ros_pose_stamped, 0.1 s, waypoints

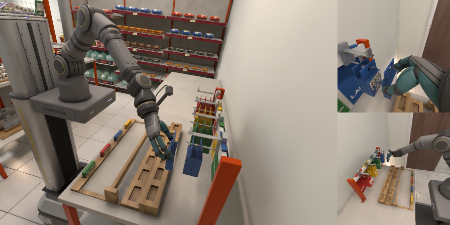R 610 -281 1004, 71 0 -71, 0 -100 0, 45, tips 12 11 104, 18 68 105, 3 69 105. Base. Camera 650 -632 1313, -15 86 -48, 97 23 11
pose: {position: {x: 0.6098, y: -0.2808, z: 1.0043}, orientation: {x: -0.924, y: -0.002, z: -0.382, w: 0.001}}
gripper: {position: 0.0452}
thumb: {thumb_x: 0.0124, thumb_y: 0.0107, thumb_z: 0.1044}
index: {index_x: 0.0181, index_y: 0.0681, index_z: 0.1051}
middle: {middle_x: 0.0034, middle_y: 0.0688, middle_z: 0.1053}
base: {forward: 0.0000, left: 0.0000, turn_left: 0.000}

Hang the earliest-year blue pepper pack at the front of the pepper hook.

pose: {position: {x: 0.6282, y: -0.2735, z: 1.0050}, orientation: {x: -0.924, y: -0.002, z: -0.384, w: 0.001}}
gripper: {position: 0.0314}
thumb: {thumb_x: 0.0133, thumb_y: 0.0220, thumb_z: 0.1034}
index: {index_x: 0.0179, index_y: 0.0604, index_z: 0.1044}
middle: {middle_x: 0.0034, middle_y: 0.0643, middle_z: 0.1042}
base: {forward: 0.0000, left: -0.0001, turn_left: 0.000}
